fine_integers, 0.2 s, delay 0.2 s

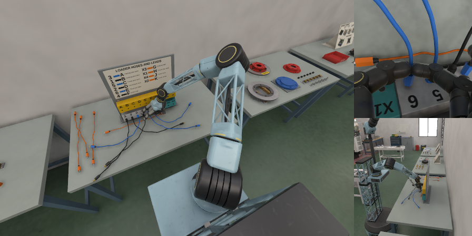R 747 45 58, 17 32 -93, -7 95 31, 0, tips 0 -15 160, 30 95 176, 0 7 160, -30 95 176. Base. Camera 9 172 915, 57 -25 -78, -41 -91 0
74718,4455,5791,-608,29202,4772,0,0,-1512,15957,3034,9473,17621,0,704,16049,-3034,9494,17596,0,0,0

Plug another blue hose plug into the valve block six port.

75861,4240,5834,-613,29169,4771,0,0,737,14221,3034,9441,17635,0,-2402,13467,-3034,9470,17606,-19,0,7
